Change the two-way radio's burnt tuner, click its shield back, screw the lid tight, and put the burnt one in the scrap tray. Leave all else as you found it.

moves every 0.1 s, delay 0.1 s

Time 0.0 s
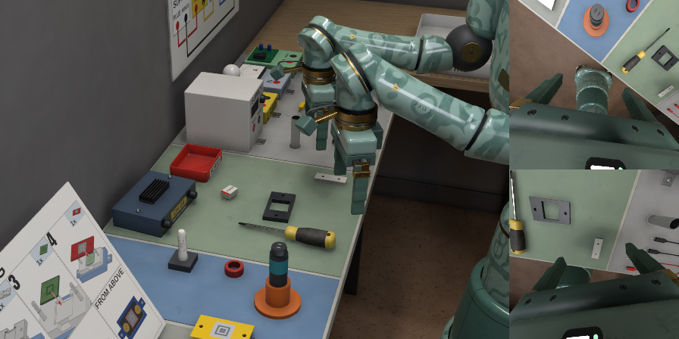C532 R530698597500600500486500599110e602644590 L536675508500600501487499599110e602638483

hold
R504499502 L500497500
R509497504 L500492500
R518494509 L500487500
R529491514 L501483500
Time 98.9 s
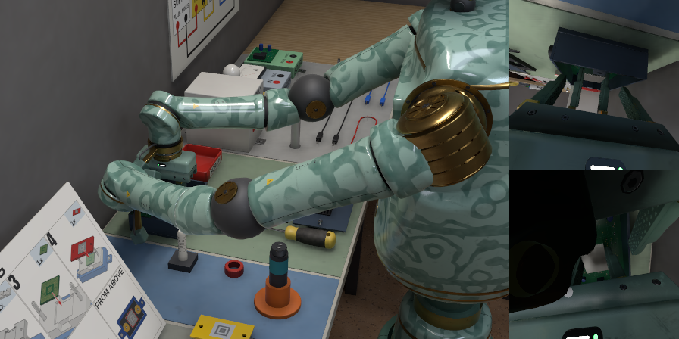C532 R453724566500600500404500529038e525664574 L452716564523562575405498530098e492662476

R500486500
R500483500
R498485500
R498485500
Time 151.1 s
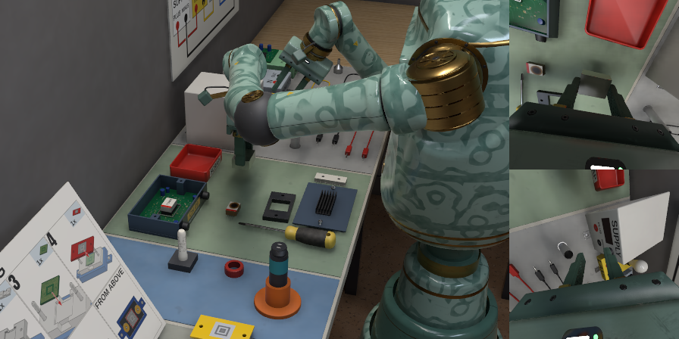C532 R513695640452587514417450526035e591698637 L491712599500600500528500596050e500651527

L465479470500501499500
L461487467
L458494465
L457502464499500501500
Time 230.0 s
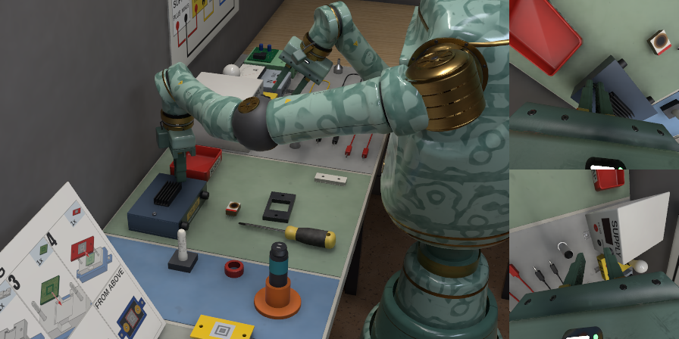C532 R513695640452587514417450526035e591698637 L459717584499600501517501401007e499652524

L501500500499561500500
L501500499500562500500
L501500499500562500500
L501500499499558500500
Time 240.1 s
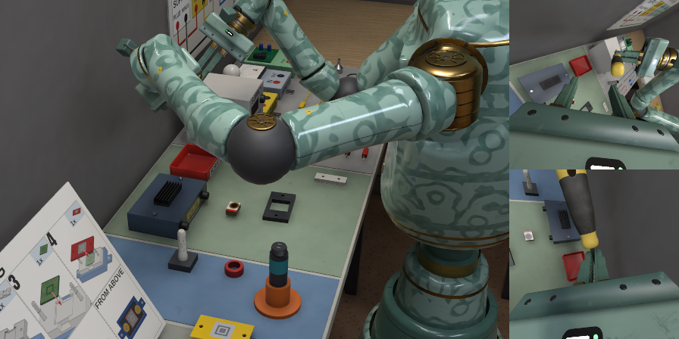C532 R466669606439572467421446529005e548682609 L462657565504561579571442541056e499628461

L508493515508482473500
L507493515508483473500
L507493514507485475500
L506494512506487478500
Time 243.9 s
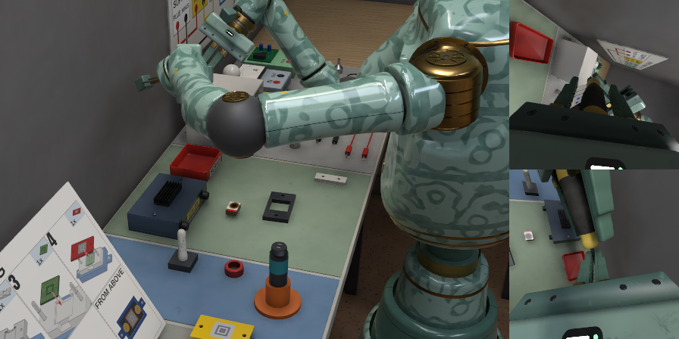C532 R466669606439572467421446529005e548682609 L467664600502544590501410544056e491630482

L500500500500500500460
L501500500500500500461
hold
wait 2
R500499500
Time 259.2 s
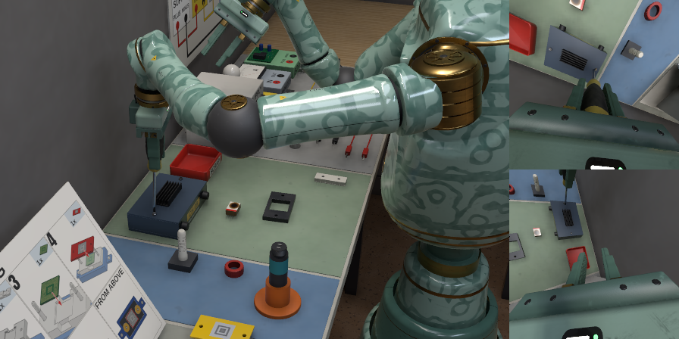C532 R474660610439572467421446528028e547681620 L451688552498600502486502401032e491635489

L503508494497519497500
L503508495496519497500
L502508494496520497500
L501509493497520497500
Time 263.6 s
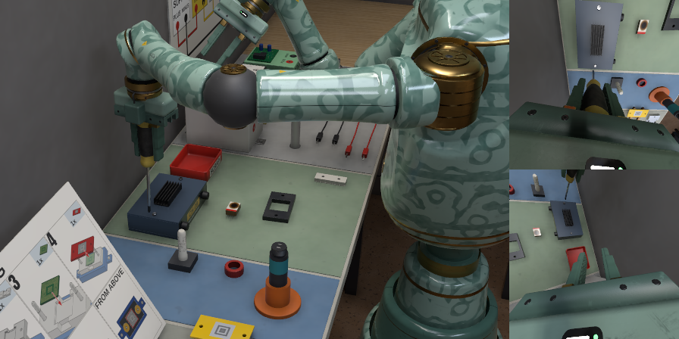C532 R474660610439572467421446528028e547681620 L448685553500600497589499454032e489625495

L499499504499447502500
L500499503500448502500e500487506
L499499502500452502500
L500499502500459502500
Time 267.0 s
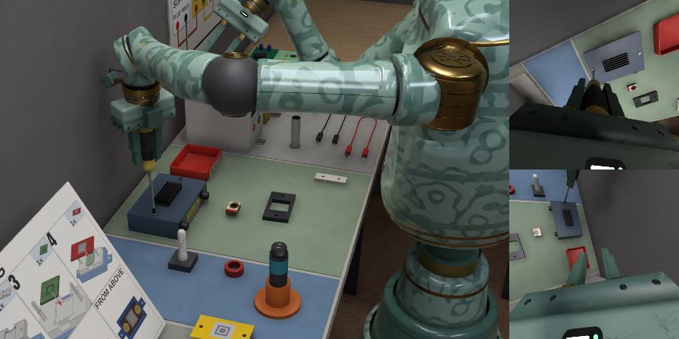C532 R474660610439572467421446528028e547681620 L446688554500600499581500559032e489621497

L502506501501519500500
L502506500501520500500
L503507502500520500500
L503507501500520500500
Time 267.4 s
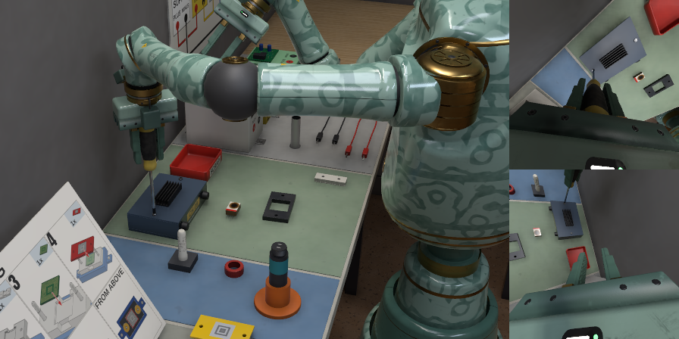C532 R474660610439572467421446528028e547681620 L447688554500600500594500535032e489623496

L503506500501520500500
L502506500501520499500
L502506500501520499500
L502507501500520499500
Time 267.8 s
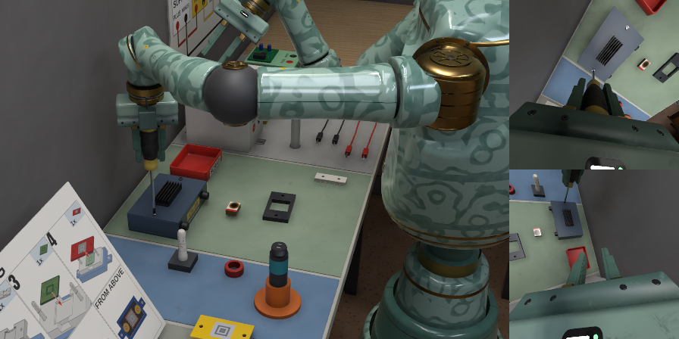C532 R474660610439572467421446528028e547681620 L448688555499600500599501512032e489624495

L503507501500521500500
L503506499501520500500
L503506500501516500500
L501506499501511499500
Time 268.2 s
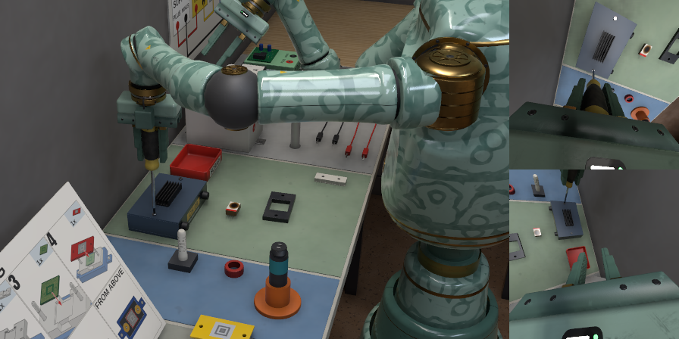C532 R474660610439572467421446528028e547681620 L449688555499600500598501482032e489626495

L501507501500509499500
L501506501500508499500
L502506499501508500500
L502507500501508500500
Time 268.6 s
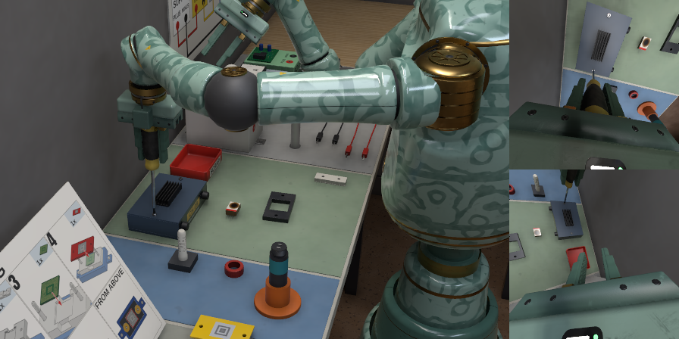C532 R474660610439572467421446528028e547681620 L449688555500600499596500472032e489626495

L502507499501508500500
L501507501500508499500
L501507499501508499500
L501507499501509499500
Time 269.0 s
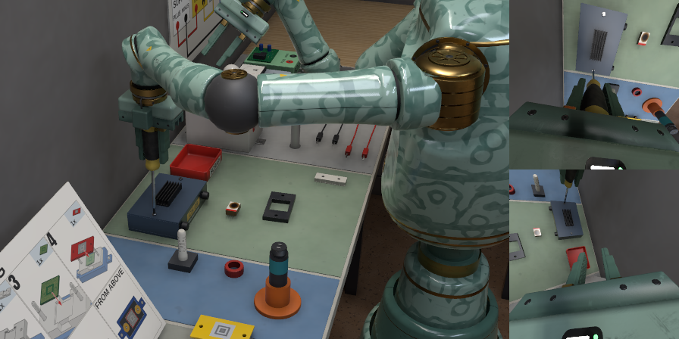C532 R474660610439572467421446528028e547681620 L450688555500600499593500464032e489627494

L502507499501509500500
L502507500500508500500
L501506500500508499500
L501507500500509499500
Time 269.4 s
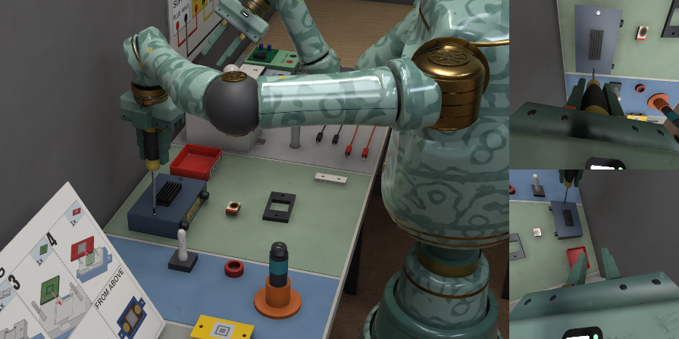C532 R474660610439572467421446528028e547681620 L450688554499600500590501456032e490628493

L501507500500509499500
L503506499501509500500
L503507499501509500500
L502507500500509499500
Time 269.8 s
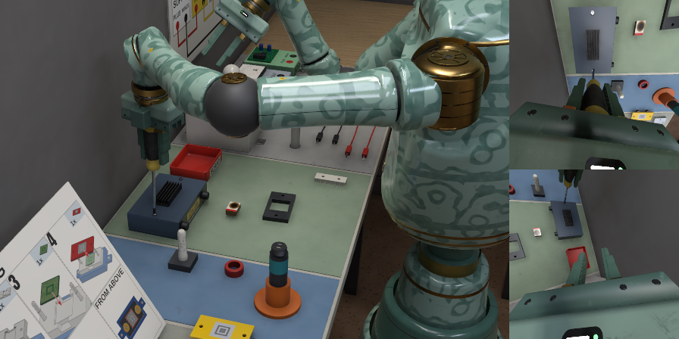C532 R474660610439572467421446528028e547681620 L450688554499600500585501447032e490628493

L502507500500509499500
L501507500500508499500
L501507500500508499500
L502507500500509499500
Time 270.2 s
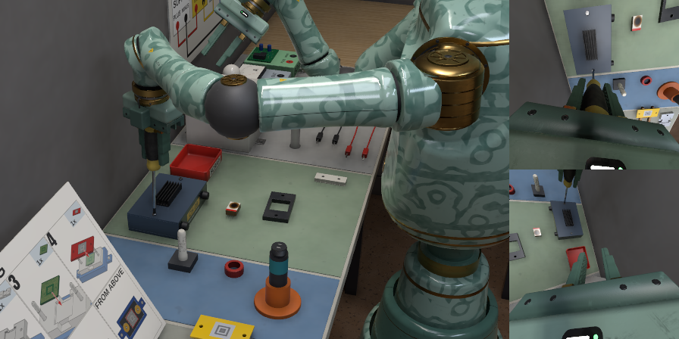C532 R474660610439572467421446528028e547681620 L450688554499600500580500440032e490629493

L501507499501509499500
L499500500500498500500
hold
hold
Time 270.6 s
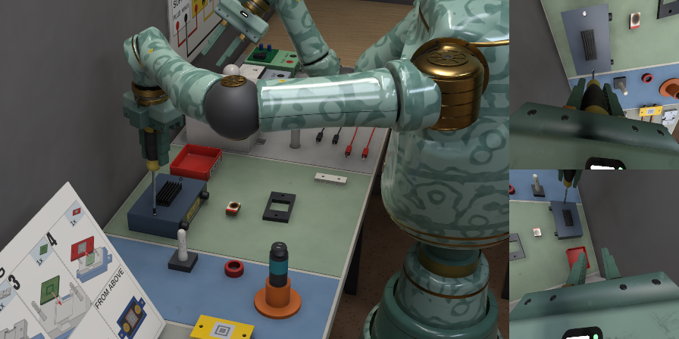C532 R474660610439572467421446528028e547681620 L450688554499600500578500437032e490629493

hold
hold
L500499500
L500497500
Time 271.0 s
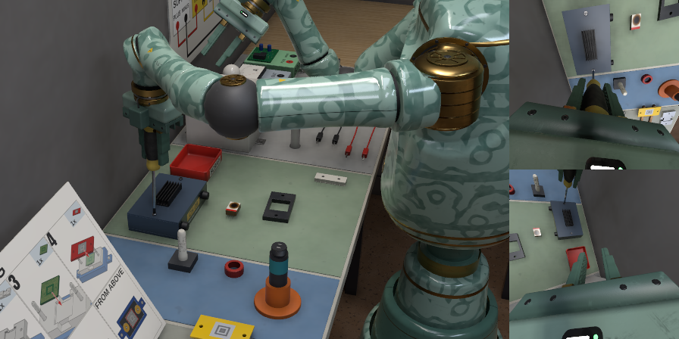C532 R474660610439572467421446528028e547681620 L450688554500600499579500439032e490629493

L500493500501499500500
L501489501502497500500
L503486504504492499500
L504484508506487498500
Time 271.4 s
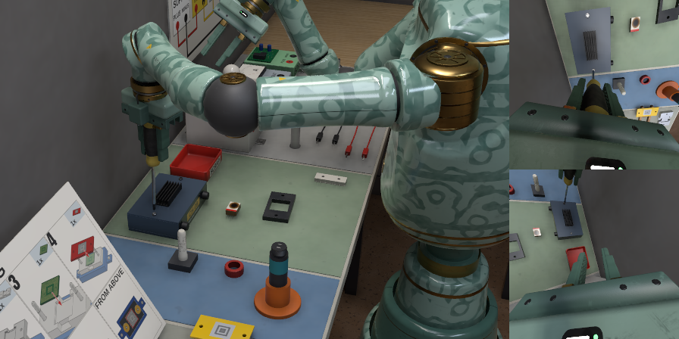C532 R474660610439572467421446528028e547681620 L450685555500600501581501441032e490628492

L505482511510480497500
L506481513513475496500
L505480515514473495500
L505480516514472495500
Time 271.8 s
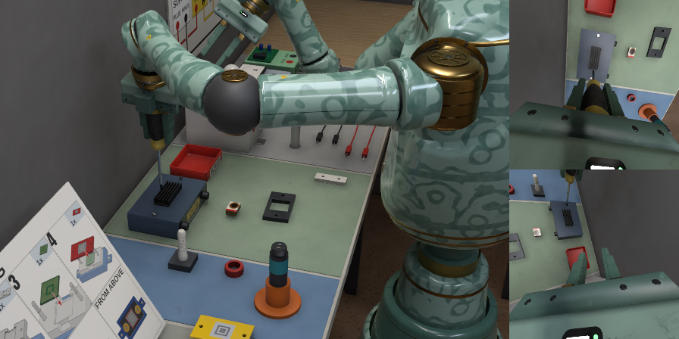C532 R474660610439572467421446528028e547681620 L452678559502599517595503469032e490625489

L505481516515472494500
L506482515515472493500
L506485517515473490500
L507489519515474488500
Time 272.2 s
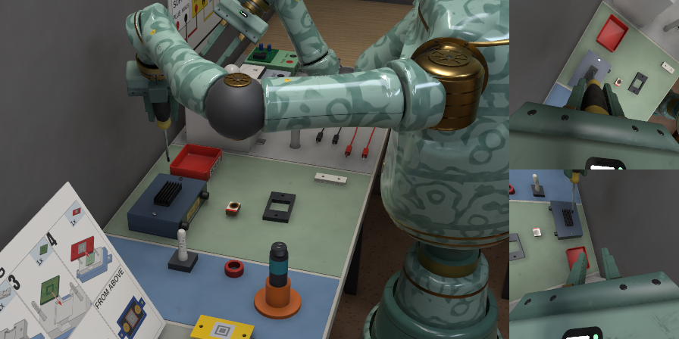C532 R474660610439572467421446528028e547681620 L455670566500593537599496510032e491623483

L509493522515474487500
L510495524514475486500e501504496
L510497524515476485500e501505496
L509497524515476484500
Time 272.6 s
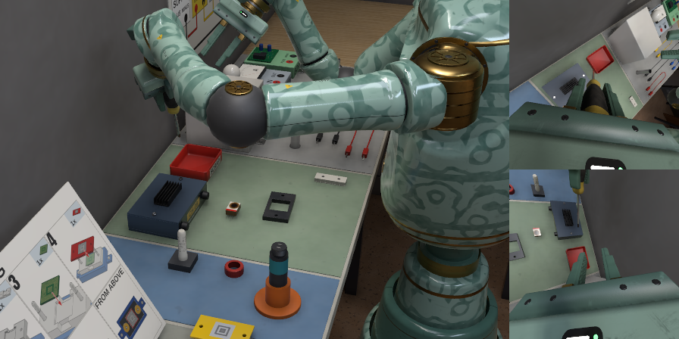C532 R474660610439572467421446528028e547681620 L458667576500583556586472542032e491625480

L509497523515477483500
L509496523515478482500
L509497523515480481500
L509498522516482480500
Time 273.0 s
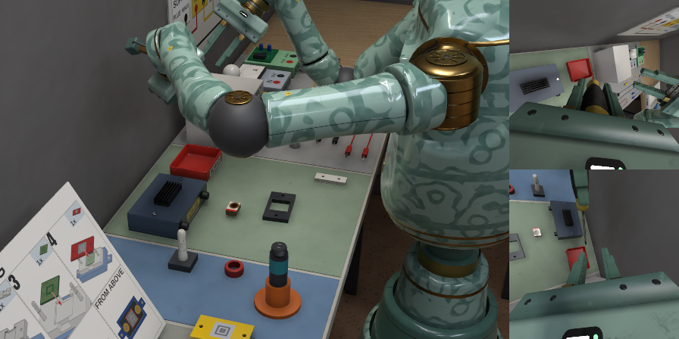C532 R474660610439572467421446528028e547681620 L462666586498570572558442557032e492628479

L509498521516483479500
L509496521515484478500
L508496520513486479500
L507497517512488482500
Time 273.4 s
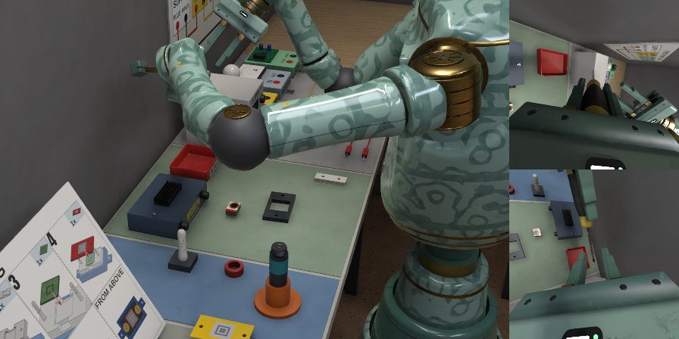C532 R474660610439572467421446528028e547681620 L465665595499553585521417552032e492634480

L505498512509492487500
R500500499 L504499507506495492500
R497504497 L502499504
R494508495 L501499501501499499500
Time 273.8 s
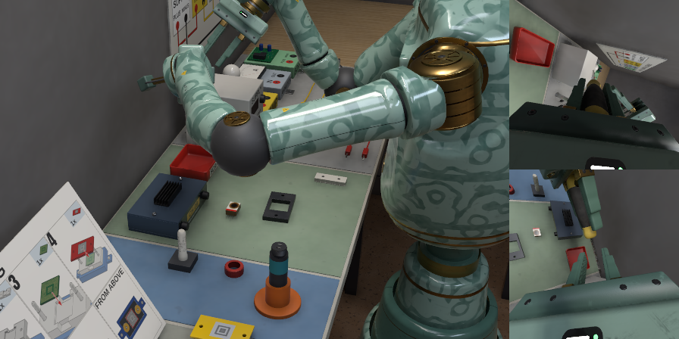C532 R473661610439572467421446528028e547681620 L467664599497544590501410544032e492637481

R489514493
R485517492
R487516492
R491512494
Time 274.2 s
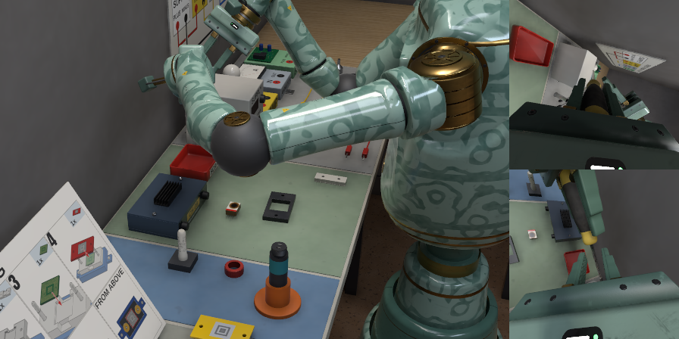C532 R468667607439572466421446528028e548681612 L467664599497543590500410543032e492638481

R496506497
R499501499500500500472
L501500500
hold
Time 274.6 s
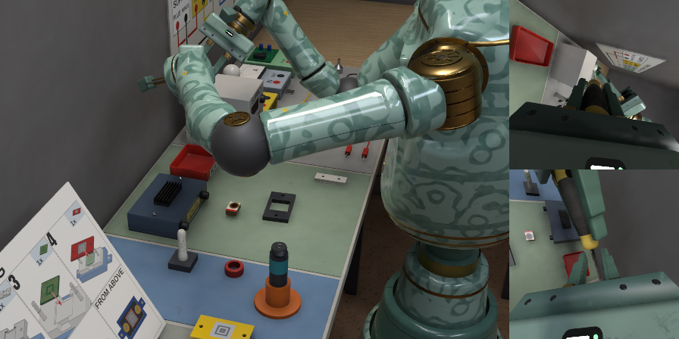C532 R466669606439572466421446528010e548681608 L467664599497543590501410543032e492638481

hold
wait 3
L501499500499500500524
L500498499e499493500
L501495494
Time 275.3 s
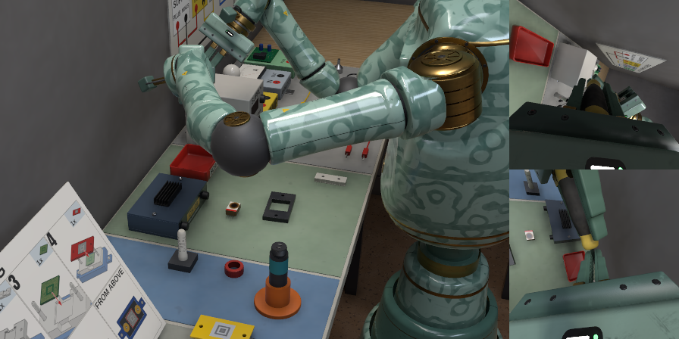C532 R466669606440572466420446528005e548681608 L467664599497544590501410544034e492637481

L500491487
L501488476
L502484467
L502481464
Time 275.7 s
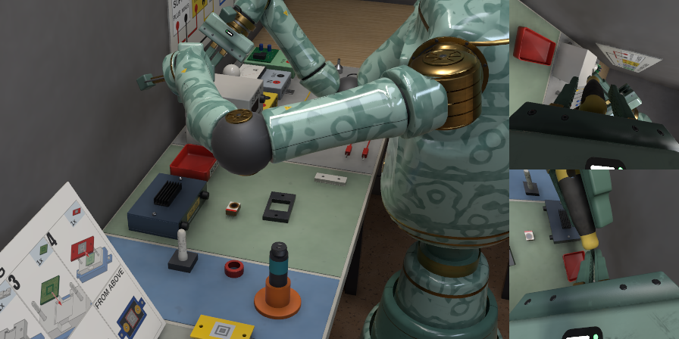C532 R466669606439572467421446528005e548681608 L467661594497544590501410544056e493635476

L502481465
L502485472
L502490481
L501495491500500499500
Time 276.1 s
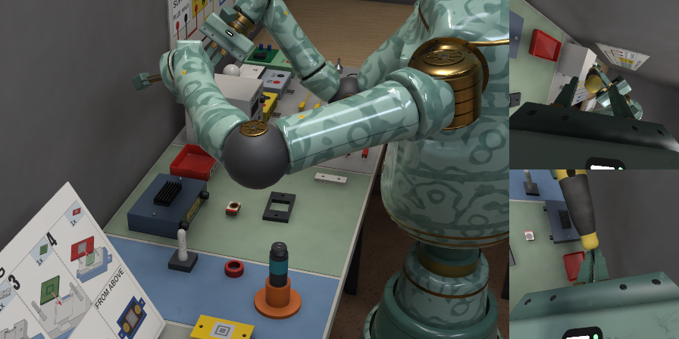C532 R466669606439572467421446528005e548681608 L467654580497544590501410544056e498632464

hold
L500499500500500500500
hold
L501499499
R503502496502498500500 L504499495497500500500
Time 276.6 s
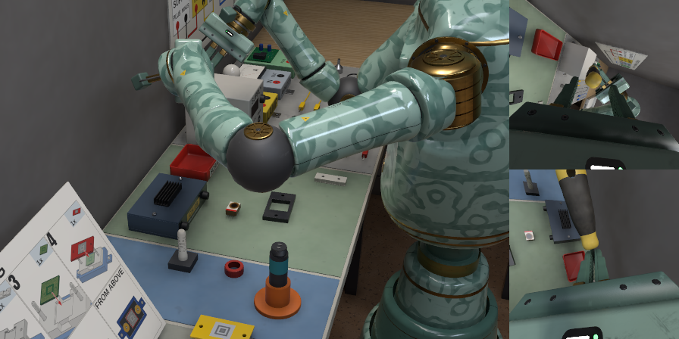C532 R466669606439572467421446528005e548681608 L467653578497544590500410544056e499632462

R507507492504495499500 L507499489493500500500
R513514484507491498500 L512498480486500499500
R518520477511487496500 L517497471480500499500
R522525470514483495500e510510513 L522496462475500499500
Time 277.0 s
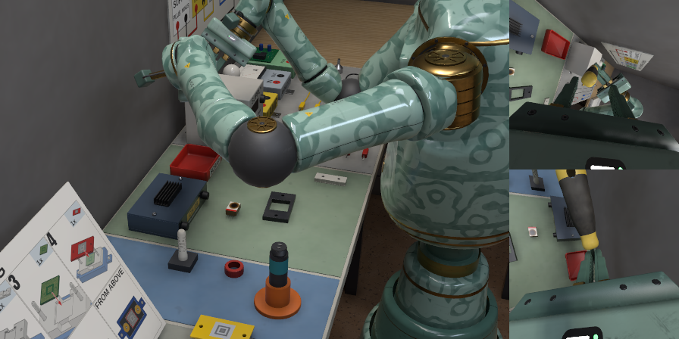C532 R469672602443575467418446519005e550683609 L470653573497553585500415553056e500627459

R525529466516480494500 L525496455471500499500
R527531465516479493500 L527495452469500498500
R527530465516478493500 L527494451468500498500e510460497
R527530465515478493500 L527493450468500498500e509462501
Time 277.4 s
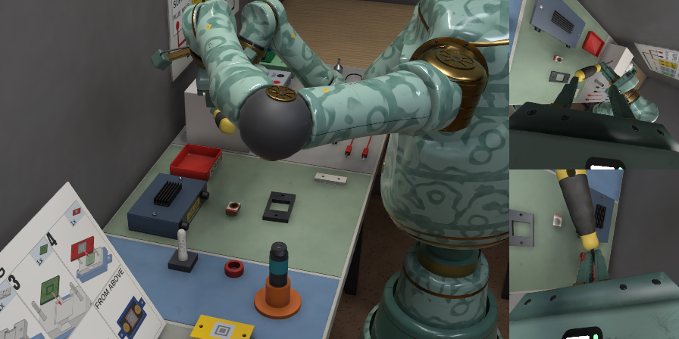C532 R477683590455585471414451490005e554687613 L478652558498578563499437578056e504613455

R526531465514478493500 L527492451468501498500e509464503
R526530465512477492500 L524493456471501499500e507470506
R527530464511476491500 L520493462475500499500
R527529465509476491500 L515494473482500499500
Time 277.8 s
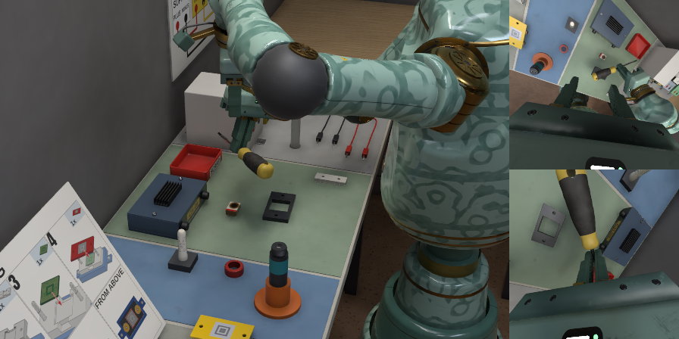C532 R489697574475595480420468449005e555687615 L490649535499598519498481598056e508599454

R527529465508476490500 L510496483488500499500
R526528465508476490500 L506498491
R525528466508476490500
R522527471507480492500
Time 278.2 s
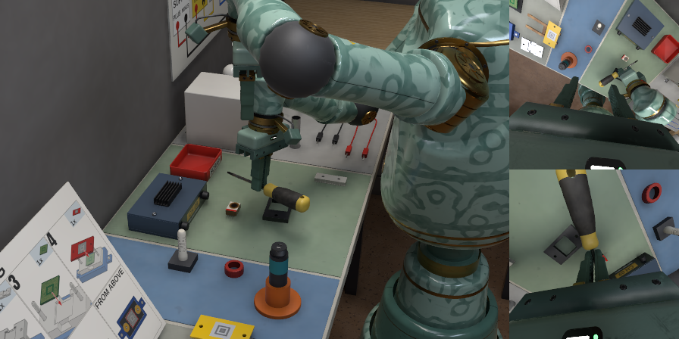C532 R501710559494599488440487421005e553686610 L494647527499600500498500600056e510593456

R517525478505484494500e500497484
R512522486503490496500e501499491
R506518493501495498500e501500496
R503513497500498499500e501501499
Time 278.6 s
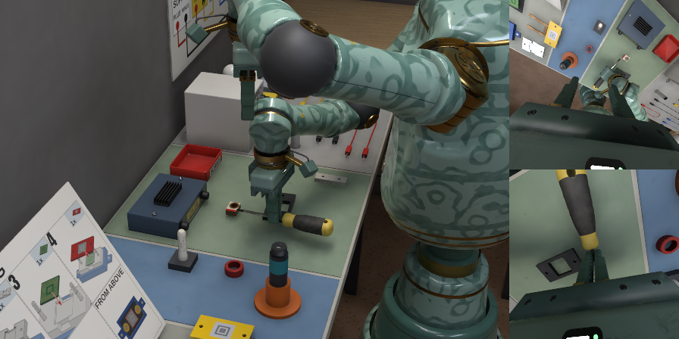C532 R508721549506600497461500408005e553684603 L494647527500600500498500600056e510593456

R501507499e501500501
R500503500e500500501
hold
hold
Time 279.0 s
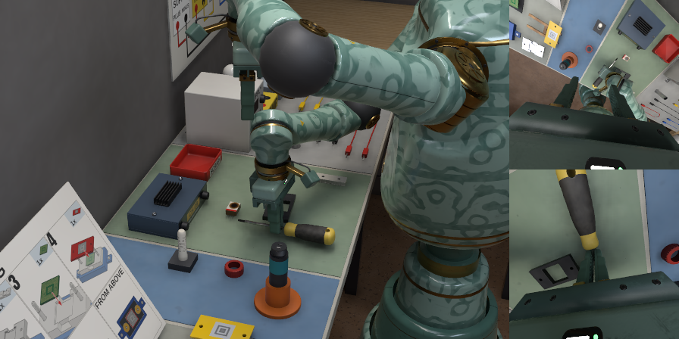C532 R508725548507600497462500407005e553684602 L494647527500600500498500600056e510593456

hold
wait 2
R501501500
R501503500
R501504500
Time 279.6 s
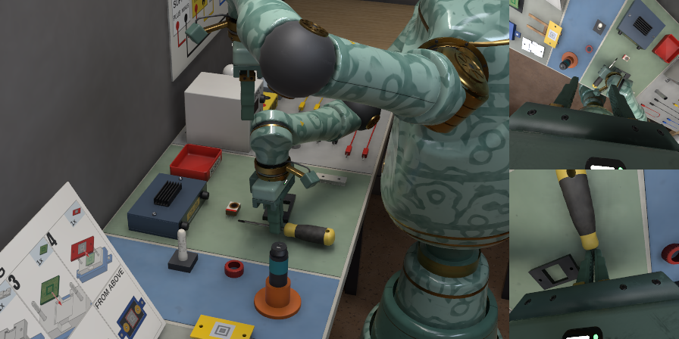C532 R508726549507600497462500407005e553685602 L494647527500600500498500600056e510593456

R500504500
R500504500
R500504500e499500502
R500500500e500500500
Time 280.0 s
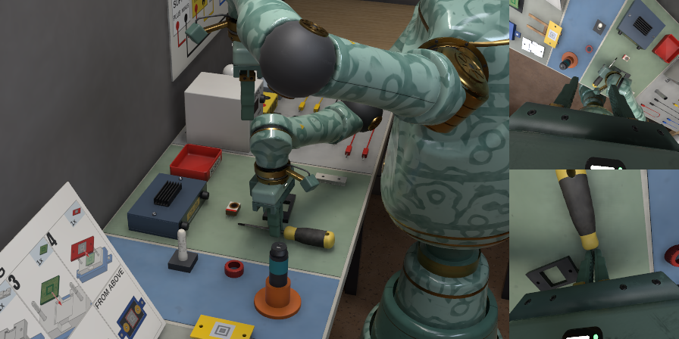C532 R508728549507600497462500407005e554685602 L494647527500600500498500600056e510593456

hold
hold
R501499500
hold
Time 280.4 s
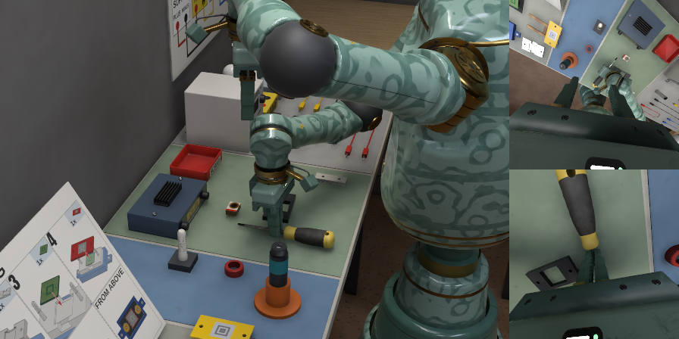C532 R508728549507600497462500407005e554685602 L494647527500600500498500600056e510593456

hold
R500500500500500500521
hold
hold
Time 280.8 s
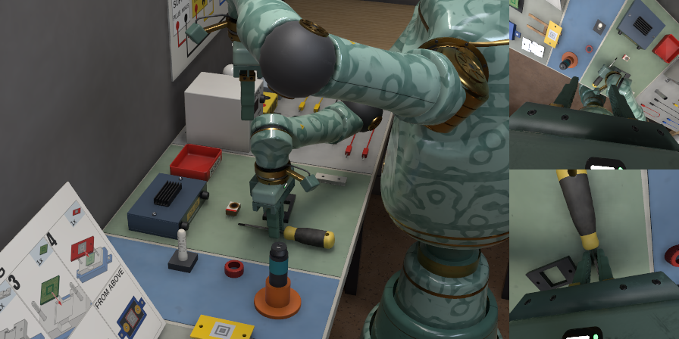C532 R508728549506600497462500407025e554685602 L494647527500600500498500600056e510593456

hold
hold
R501497500
R501494500
R500490501500499500500e499499498
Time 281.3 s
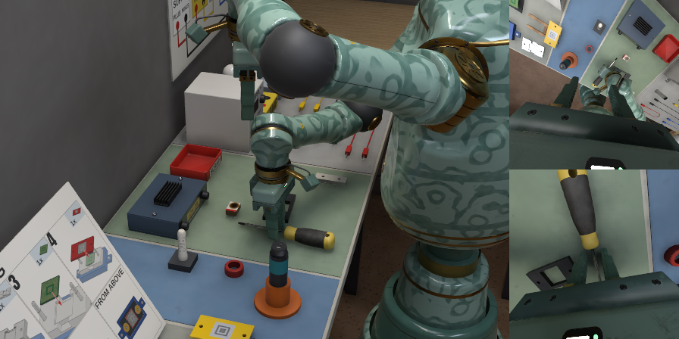C532 R508727548506600497462500407026e554685602 L494647527500600500498500600056e510593456

R499485501500498500500e497497499
R496483503499491500500
R492483507499482501500
R487488512499471501500e486490511
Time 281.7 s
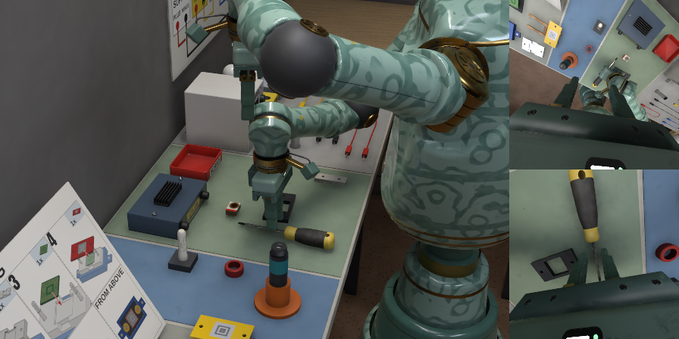C532 R507721550506600497471499404026e552684603 L494647527500600500498500600056e510593456

R482493515499461502500e490493507
R479496517499454503500e494495505
R478498519499450503511e496497503
R477499520499448502500e496496503
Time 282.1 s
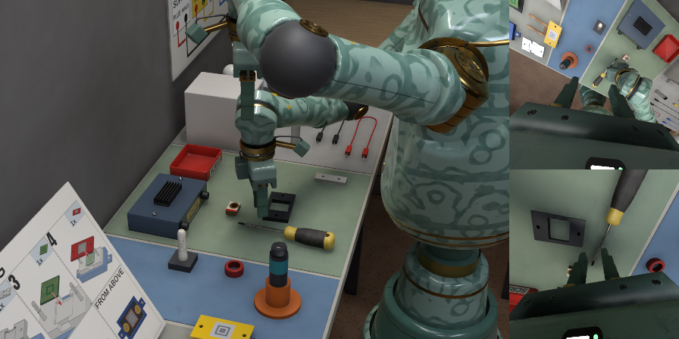C532 R499718556504600499528498404026e548681606 L494647527500600500498500600056e510593456

R477499519499448502500e495495504
R478498518499452503500e496496503
R482499516500458502500e496497503
R486499512500467502500e497498501
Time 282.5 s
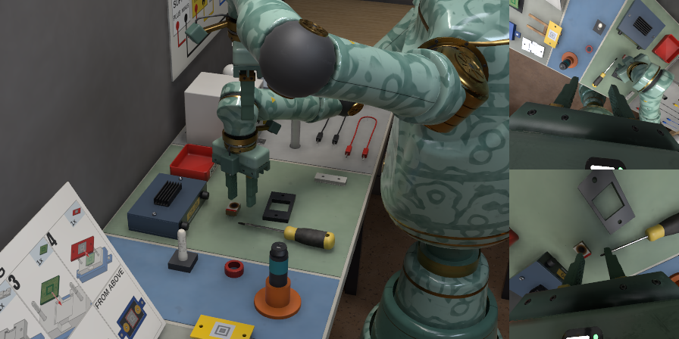C532 R490718564502600499584498446037e546679607 L494647527500600500498500600056e510593456

R491499508500478501500e498498501
R495499504500488501500
R498499501500495501500
R500500500
